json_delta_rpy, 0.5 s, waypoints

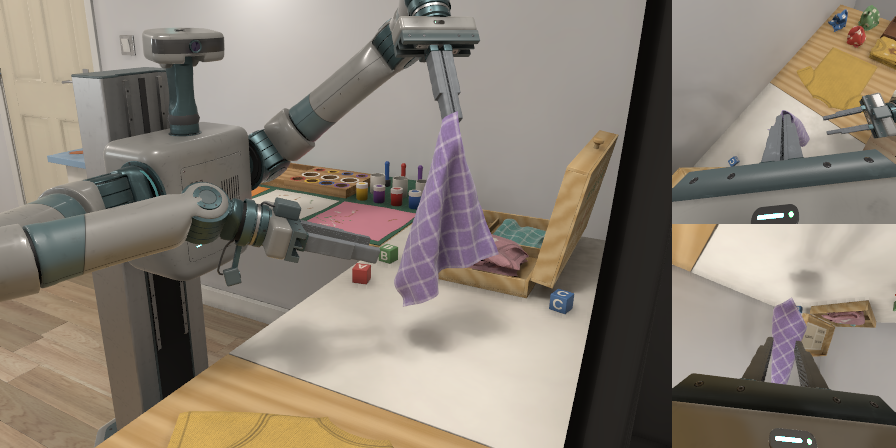R 571 -143 204, 67 68 -31, -71 70 0, 40. L 656 -26 401, 41 -44 -80, -71 -70 2, 2. Base. Camera 980 -897 549, -49 80 -33, 85 52 -1

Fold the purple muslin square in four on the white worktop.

{"right": {"position": {"x": -0.2, "y": 0.0, "z": -0.1}}, "left": {"position": {"x": 3.7, "y": 0.1, "z": 1.6}, "rotation": {"roll": 4.1, "pitch": 3.1, "yaw": 18.9}, "grip": 0.00}}
